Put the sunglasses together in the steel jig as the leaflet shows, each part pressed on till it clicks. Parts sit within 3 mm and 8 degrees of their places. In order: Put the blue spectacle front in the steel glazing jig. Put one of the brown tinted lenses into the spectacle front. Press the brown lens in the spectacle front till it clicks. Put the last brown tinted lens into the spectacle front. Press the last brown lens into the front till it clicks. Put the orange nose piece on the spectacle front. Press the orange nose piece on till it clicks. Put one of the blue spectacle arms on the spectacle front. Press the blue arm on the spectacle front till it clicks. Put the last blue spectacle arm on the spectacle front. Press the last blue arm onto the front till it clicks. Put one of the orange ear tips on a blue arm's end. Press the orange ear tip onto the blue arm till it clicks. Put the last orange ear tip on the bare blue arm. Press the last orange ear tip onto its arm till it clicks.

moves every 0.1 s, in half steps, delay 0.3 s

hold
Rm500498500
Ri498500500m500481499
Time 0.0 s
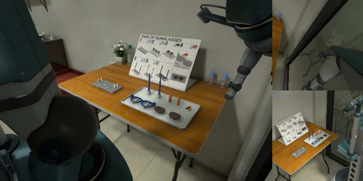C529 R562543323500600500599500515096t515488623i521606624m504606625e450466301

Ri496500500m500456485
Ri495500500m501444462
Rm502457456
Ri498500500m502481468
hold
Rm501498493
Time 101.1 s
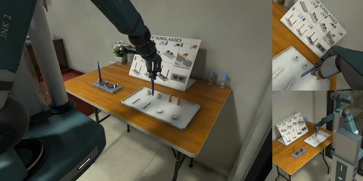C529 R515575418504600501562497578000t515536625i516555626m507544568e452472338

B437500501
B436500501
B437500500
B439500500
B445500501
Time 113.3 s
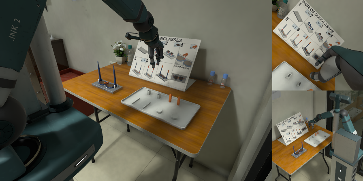C529 R525564430503600505562494578014t515527625i515567626m507544574e455475342

B527500499
B517500500
hold
hold
hold
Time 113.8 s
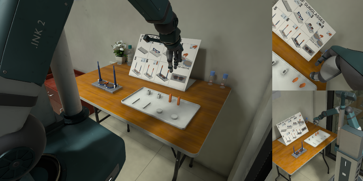C529 R541564417503600505563494578014t515527625i515567626m507544574e473475328

hold
R500502500
R496512506
R494526508500498500500
R496552506
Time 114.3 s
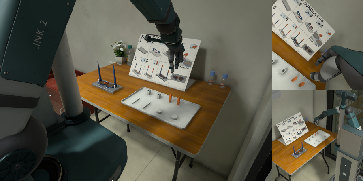C529 R542564416504600505563494578014t515527625i515567626m507544574e475475327

R498574502
R500584500
R500584498
R500568498
R500546500
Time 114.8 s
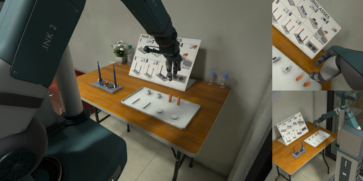C529 R541577418503600505562494578013t515527625i515567626m507544574e477478331

R500524500
hold
hold
hold
hold
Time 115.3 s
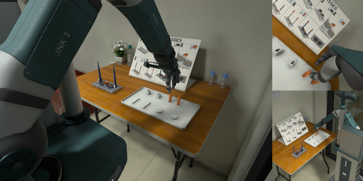C529 R541591418503600505562494578013t515527625i515567626m507544574e482484337

R498514500
R498528500
R498534500
R500534498
R500530498
R500524500
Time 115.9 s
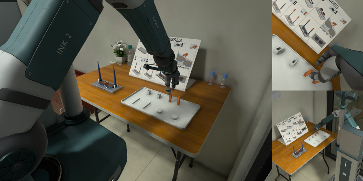C529 R540594418503600505562494578013t515527625i515567626m507544574e483485338

hold
R500502500
hold
Rt500505500i500494500
hold
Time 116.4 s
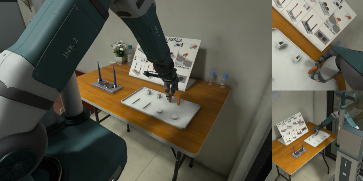C529 R540601418503600505562494578013t515527625i515567626m507544574e485488341

Rt500505500i500494500
Rt500505500i500493500
Rt500505500i501494500
Rt500505500i501493500
Rt501503499i501496499
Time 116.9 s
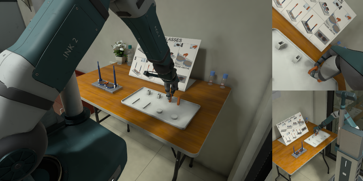C529 R540601418503600505562494578004t515533625i515560626m507544574e485488341

Rt501507497i501493497m500500499
Rt501509497i501491496m500500497
hold
Rt501509497m500500497
Rm500500497
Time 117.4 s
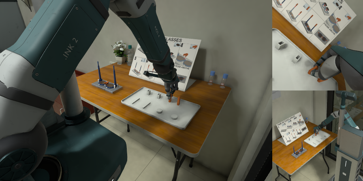C529 R540601418503600505562494578001t515534624i516557626m507544573e485488341

Rm500500497
hold
Rm500500497
R500492500
R500480500
R500464500m500500497
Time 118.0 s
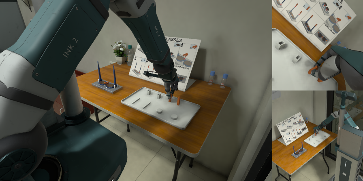C529 R540601418503600505562494578001t515534624i516557626m507544569e485488341

R498448498
R498430500
R500416500i501491497m500501498
R496408494
R487408482
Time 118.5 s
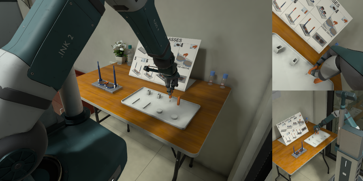C529 R540593418504600505562494578001t515534624i516557626m507544565e483485338

R475418467
R464432451
R460450449
R465466457
R479480473
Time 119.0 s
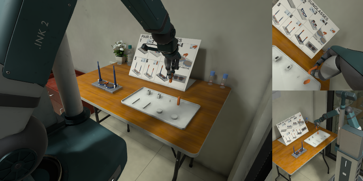C529 R537568412504600505562493578002t515534624i516557626m507545563e471472323

R492492488
hold
hold
hold
B498500500
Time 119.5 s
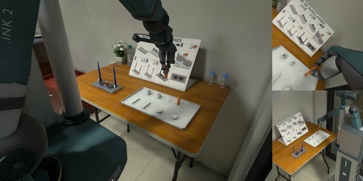C529 R530561404504600505562494578002t515534624i516557626m507545563e466469316

B492500500
B484500500
B475500500
B467500500
B459500500
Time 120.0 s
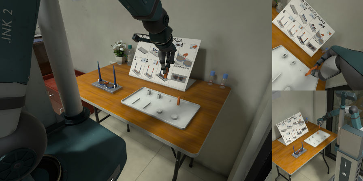C529 R529562406503600505562494578002t515534624i516557626m507545563e463469318

B452500500
B446500500
B441500500
B437500500
B434500500
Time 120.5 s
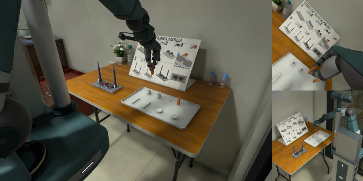C529 R515562417503600505562494578002t515534624i516557626m507545563e450469329

B431500499
B430500499
B430500500
B431500500
B433500500
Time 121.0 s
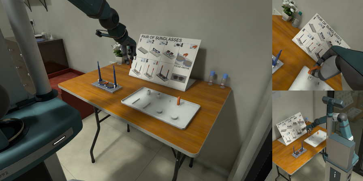C529 R488562439503600505562494578002t515534624i516557626m507545563e423469351

B437500500
B441500500
B446500499
B452500499
B459500500
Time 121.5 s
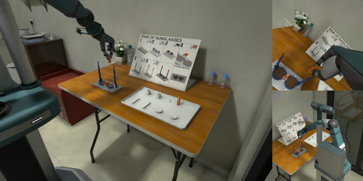C529 R459562462504600505562494578002t515534624i516557626m507545563e394469374

B467500500
B475500500
B483500500
B492500500
hold
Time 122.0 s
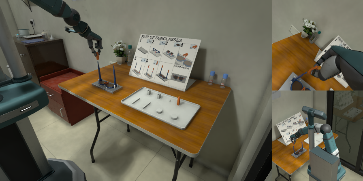C529 R440562478504600505562494578002t515534624i516557626m507545563e375469389

hold
R508502492500502500500
R514504486500502498500
R517506485500502496500
R514506486502502498500
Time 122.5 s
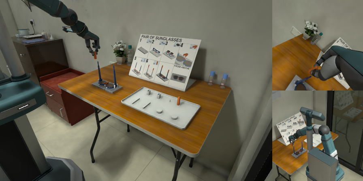C529 R437562480504600505562494578002t515534624i516557626m507545563e371469392

R510506490
R504506496500502500500
R500504498500500500500
hold
hold
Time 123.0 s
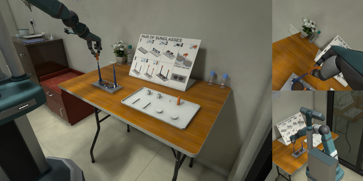C529 R440563477506600505564492577002t515534624i516557626m507545563e372469392

hold
R500502502
R500504502
R500508502
R500512500
R500514500
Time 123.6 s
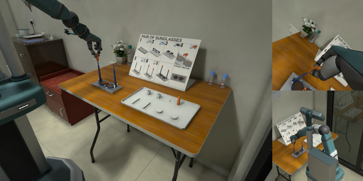C529 R440564477506600505564492577002t515534624i516557626m507545563e372469392

R500512500
R498508498
hold
R500502500
hold
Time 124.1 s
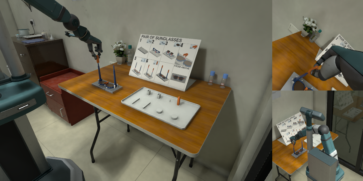C529 R440567477506600505564492577001t515535624i516557626m507545563e374470393

Rt500507498i501493498
Rt500502500i500498500
Rt500499500i500501500
Rt500497500i499503500
Rt500495500i499505500
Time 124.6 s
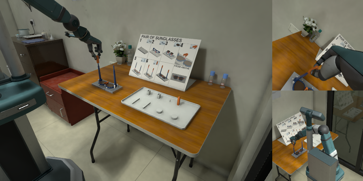C529 R440567477506600505564492577002t515535624i516557626m507545563e374470393

Rt500492500i499510499m500498503
Rt500495500i499507499m500499504
Rt500498500m499499508
R500496500i500501500m499500505
R500484500
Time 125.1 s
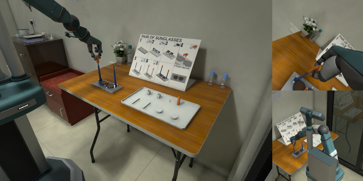C529 R440567477505600505564492577009t515529624i515562626m507545563e374470393

R500470498m500500502
R500466498i500499500m500500502
R498468498m500500502
R494480494496500504500m500500502
R488492488494500506500m500500502
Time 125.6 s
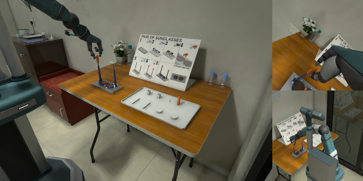C529 R440564477506600505564492577013t515527624i515567625m506543570e373469392

R486500486494500506500m500500502
R486500486494500506500m500501502
R490500490494500504500
R496500496498500502500
hold
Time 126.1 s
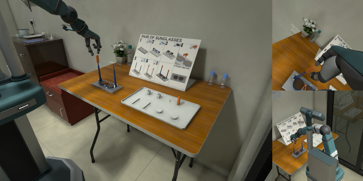C529 R438560475502600502564497577013t515527624i515567625m506543573e370468389

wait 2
R502502498
R502510498
R500518500
R498524500
R496528500
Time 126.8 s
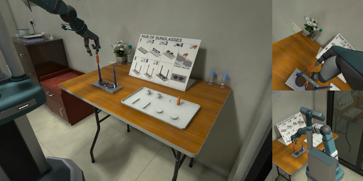C529 R437560473501600500564500577013t515527624i515567625m506544574e370468389

R498528500
R498530498i500501501
R500526498
R500516498i499502501
Ri499503501
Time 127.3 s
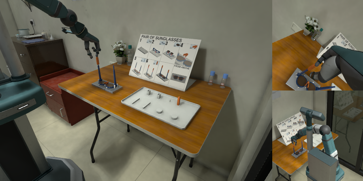C529 R437564474501600501564499577012t515527624i515565625m506544574e371468391

Ri499504501
R500510498
R500498500
R502486504500500500500i500504501
R511484516502500498500
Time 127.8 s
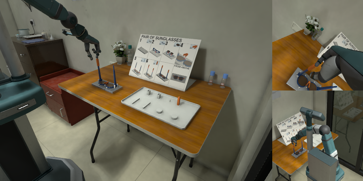C529 R437566474501600501564499577012t515527624i515565625m506544574e372469391

R521488531502500498500i500499500
R534498555502498498500
R544504571504498496500
R540504563
R531502547504500498500
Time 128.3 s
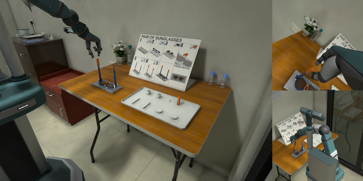C529 R440563479502600502564498577014t515527624i515568626m506544574e375471395

R515500524
R504502508
hold
hold
B501500500
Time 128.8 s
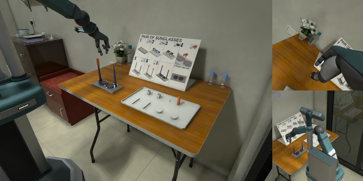C529 R448564491503600504563495577013t515527624i515567626m506544574e381475403

R500498500 B507500500
B515500500
B524500500
B532500500
B540500500
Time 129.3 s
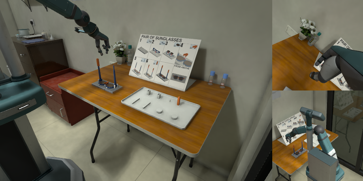C529 R449564491504600504563494577013t515527624i515567626m506544574e383475401

B546500500
B552500500
B557500500
B562500500
B566500500
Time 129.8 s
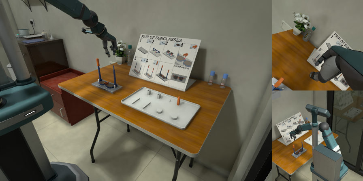C529 R466564477503600504563494577013t515527624i515567626m506544574e400475387

B569500500
B570500500
B570500500
B570500500
B569500500
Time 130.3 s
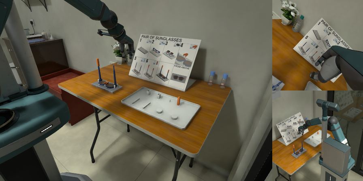C529 R490564458503600504563494577013t515527624i515567626m506544574e422475369

B567500500
B563500500
B559500500
B554500500
B548500500
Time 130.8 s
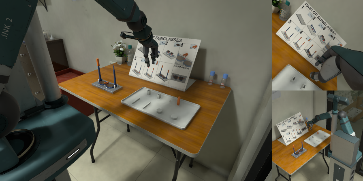C529 R519564434503600504563494577013t515527624i515567626m506544574e452475345

B541500500
B534500500
B526500500
B518500500
B510500500
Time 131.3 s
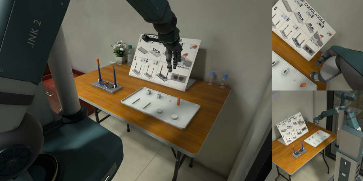C529 R541564416503600505563494577013t515527624i515567626m506544574e473475327

hold
hold
hold
hold
R506508500
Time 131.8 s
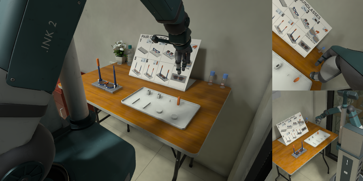C529 R548564410503600504563494577013t515527624i515567626m506544574e480475322

R512522500500500498500
R510548498
R504572498
R500586500
R500588500
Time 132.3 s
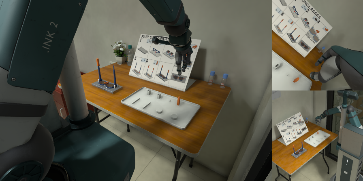C529 R549566411504600504563494577013t515527624i515567626m506544574e481476323

R500574500
R500552498
R500526498
hold
R498500500
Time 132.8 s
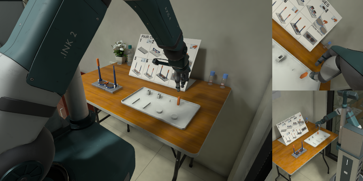C529 R549589411504600504563494577013t515527624i515567626m506544574e488484331

hold
R500502500
R500514500500498500500
R500526500
R500534500
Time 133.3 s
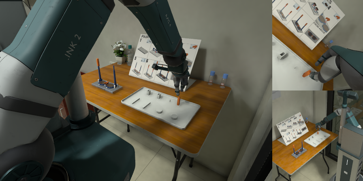C529 R549591411504600504563494577013t515527624i515567626m506544574e488484331

R500536500500500500500
R500530500
R500522500
hold
R498502500
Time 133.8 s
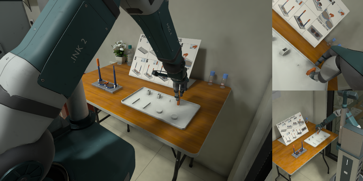C529 R549599411504600504563494578013t515527624i515567626m506544574e491487334

Rt500505500i500493499
R500500500
Ri500493500
Rt500504500i500495500
Rt500504500i500495500
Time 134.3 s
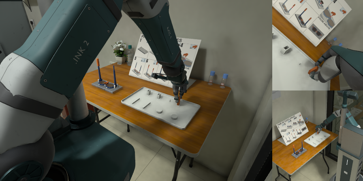C529 R549601411504600504563494578010t515529624i515564626m506544574e491488335

Rt500504500i501494500
Rt500501499i500498499
Rt501505498i501495498m500500498
Rt501508497i501493497m500500497
Rm500500497
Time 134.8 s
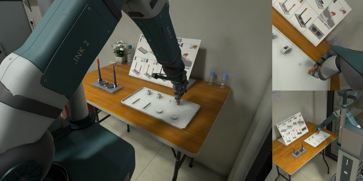C529 R549601411504600504563494578002t515533625i516557626m506544574e491488335

Ri501493498m500500497
Rm500500497
Rm500500497
R500498500m500500497
R500486500
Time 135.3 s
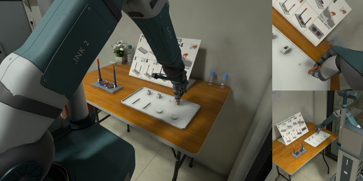C529 R549601411504600504563494578001t515534624i516557625m506544571e491488335

R500472500m500500497
R500456498
R500442498
R500424500m500500497
R498410498
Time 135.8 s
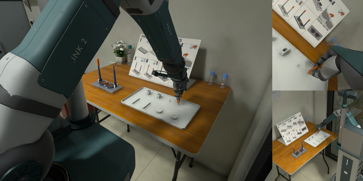C529 R549597411504600504563494578001t515534624i516557626m506544567e491487334

R492406488
R485412476
R473426459
R466440445498500500500
R468456449
